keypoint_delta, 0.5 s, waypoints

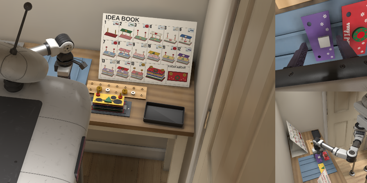R -215 1395 1482, 0 100 0, -8 0 -100, 70. Base. Camera 1434, 5 69 72, 100 -7 0

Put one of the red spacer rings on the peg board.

R566450465496499458502499542 B500500500
